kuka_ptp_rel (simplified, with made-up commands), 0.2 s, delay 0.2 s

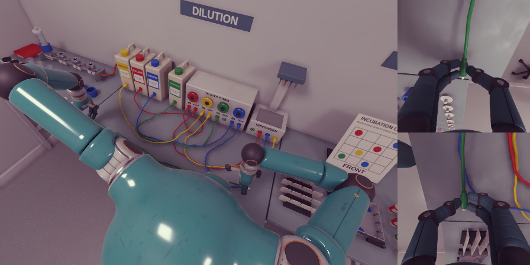R joints 87 43 -72 132 81 -98 89, 303 -85 56, 8 -12 -99, 95 30 4, 8, tips 0 -12 144, 12 14 146, -12 11 146. L joints 50 126 -87 93 120 -45 -19, 205 714 56, 4 15 -99, -99 -14 -6, 8, tips 0 12 144, 12 -13 146, -12 -13 146. Torso joints 471. Base. Camera -114 -54 784, 58 28 -76, 52 -85 8

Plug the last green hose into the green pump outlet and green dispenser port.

R: PTP_REL {A1 0.88, A2 0.39, A3 0.94, A4 -1.35, A5 1.32, A6 -0.19, A7 -1.54}
R: GRIP(0.0)
L: PTP_REL {A1 0.31, A2 -0.04, A3 1.67, A4 -0.88, A5 -0.24, A6 -2.14, A7 0.33}
L: GRIP(0.0)
